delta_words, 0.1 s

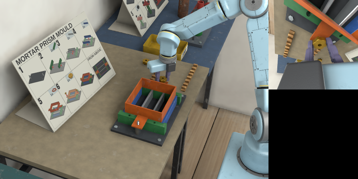R 145 1015 1341, 0 100 0, -94 0 -35, 32. Camera 1893, 1 63 78, 100 -2 0

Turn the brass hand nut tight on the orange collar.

R right 1 near 8 cw 26 close 11
